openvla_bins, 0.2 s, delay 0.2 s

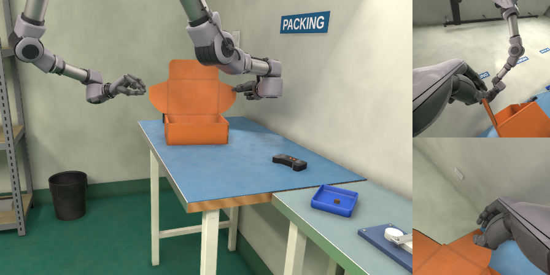R 128 -201 1354, -82 6 57, 55 -22 81, 25, tips 15 27 124, 22 67 125, 5 67 125, -11 40 66, -27 38 60. L -257 -182 1296, 89 44 -14, -37 86 35, 0, tips 15 -43 123, 21 -54 126, 5 -52 125, -12 -41 59, -27 -38 54. Base. Camera 377, 4 -96 -28

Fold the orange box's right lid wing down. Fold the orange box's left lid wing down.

127 128 128 128 128 128 38 128 129 128 128 125 128 128 126 128 128 128 128 128 128 128 131 127 129 128 128 128 0 128 128 128 128 128 128 128 129 128 128 128 128 128 128 129 128 128 128
